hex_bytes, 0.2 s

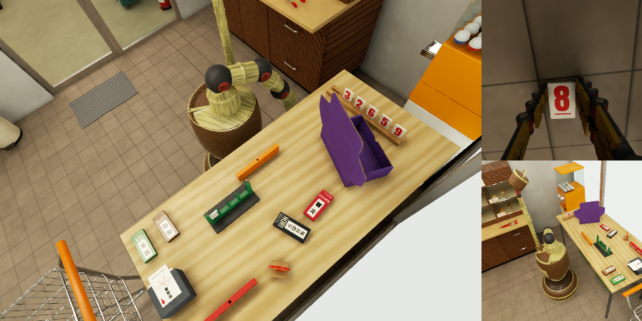R 142 1847 1098, -2 100 4, -83 0 -55, 43. Base. Camera 1870, -13 88 46, 99 14 0

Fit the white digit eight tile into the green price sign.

800800800800800800BCB800800800
